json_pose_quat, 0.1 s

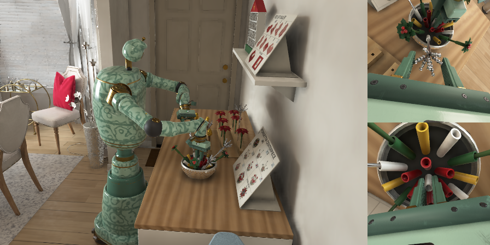R 507 -251 906, 0 0 -100, -87 50 0, 15. L 433 -72 1020, 26 -65 -71, -83 -52 17, 54. Base. Camera 547 -1755 1691, -8 93 -35, 100 9 2
{"right": {"position": [0.507, -0.251, 0.906], "rotation": [0.000, -0.499, 0.866, 0.000], "gripper": 0.015}, "left": {"position": [0.433, -0.072, 1.020], "rotation": [0.249, 0.825, -0.420, 0.285], "gripper": 0.054}, "base": [0.000, 0.000, 0.000]}

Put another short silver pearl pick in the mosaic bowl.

{"right": {"position": [0.506, -0.250, 0.902], "rotation": [0.000, -0.500, 0.866, -0.001], "gripper": 0.000}, "left": {"position": [0.435, -0.075, 1.016], "gripper": 0.050}}
